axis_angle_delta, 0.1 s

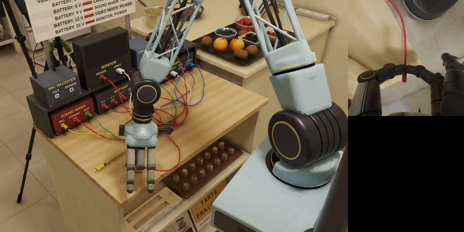R 506 117 62, 4 18 -98, -72 68 9, 0, tips 0 -14 158, 30 97 175, 0 7 160, -30 94 176. Camera -56 687 832, 48 -66 -59, -81 -59 0

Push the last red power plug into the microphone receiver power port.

position: 0.0 0.0 0.0; rotation: 0.37 0.93 0.06 0.1; thumb: 0.0 0.4 -0.2; index: 0.0 -0.3 0.1; middle: 0.0 -0.6 -0.4; ring: 0.0 0.0 0.0
